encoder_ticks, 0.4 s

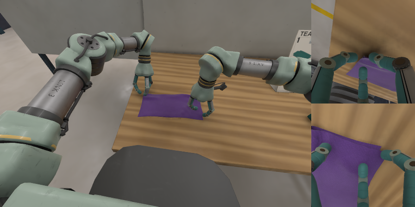R joints 95 30 -97 103 -119 102 49, 488 -120 828, 1 0 -100, -99 13 -1, 62, tips 0 -71 147, 39 22 147, 1 0 140. L joints 97 10 -120 45 -93 118 -41, 565 143 825, -40 0 -92, 79 -50 -34, 25, tips 0 21 147, 18 -10 146, -18 -10 146. Torso joints 244. Base. Head 9 49. Camera 104 11 1277, 65 10 -75, 15 -99 0
3124,2392,945,3223,689,3207,2603,62,0,-71,147,39,22,147,1,0,140,3156,2165,686,2564,994,3391,1582,25,0,21,147,18,-10,146,-18,-10,146,244,0,0,2048,2145,2602

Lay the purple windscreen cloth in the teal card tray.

3133,2393,948,3221,695,3214,2597,62,0,-71,147,39,22,147,1,0,140,3166,2183,700,2604,993,3366,1616,24,0,21,147,18,-11,147,-17,-10,146,244,0,0,2048,2147,2602
